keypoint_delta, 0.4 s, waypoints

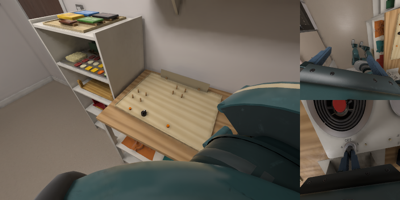R 741 421 183, 0 100 1, 88 0 -47, 9. L -413 71 0, 0 100 0, 83 0 56, 110. Base. Head -34 46. Camera 564, 0 72 70, 100 0 0

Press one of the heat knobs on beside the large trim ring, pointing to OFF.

R500512500508500496492500504 L500501500 B499500500 E504498
